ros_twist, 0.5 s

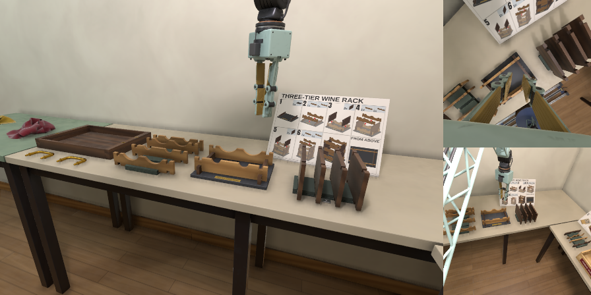R 883 -394 238, 1 1 -100, -70 -71 -1, 32. Base. Camera 80 -531 377, 89 32 -33, 34 -94 1

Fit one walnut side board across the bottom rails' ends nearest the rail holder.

twist: {linear: {x: -0.064, y: -0.141, z: 0.007}, angular: {x: -0.02, y: 0.01, z: 0.69}}
gripper: {position: 0.032}
cmd_vel: {linear: {x: 0.000, y: 0.000}, angular: {z: 0.000}}
